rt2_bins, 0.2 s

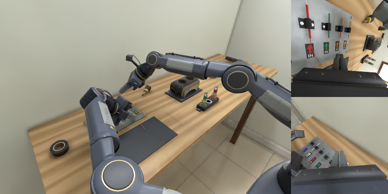R 777 86 98, 50 50 -71, 70 -71 0, 4. L 655 118 30, 0 -70 -72, 0 -72 70, 1. Camera 209 420 499, 63 -54 -56, -64 -77 1

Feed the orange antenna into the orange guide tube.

0 128 128 128 128 128 128 238 142 128 127 128 127 130 243
